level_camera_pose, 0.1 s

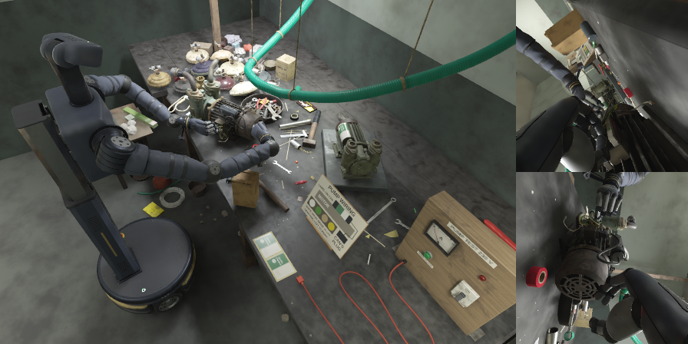R 24 1038 1234, 34 46 82, -84 -24 48, 26, tips 15 26 125, 24 67 125, 6 67 126, -10 41 66, -21 39 59. L -211 1071 1314, 85 12 51, -51 0 86, 0, tips 16 -38 106, 19 -52 109, 7 -45 63, -10 -43 56, -22 -42 51. Base. Camera 1932, 0 73 68, 100 0 0
R506760559534546582416476548026t500500500i500500500m500500500r500500500l500500500 L447768578585512551449500586000t500500500i500500500m500500500r500500500l500500500 B500500500

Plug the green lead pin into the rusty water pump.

Ri500499500 L447769579585512550449500586000t503485491i503515489l501500501
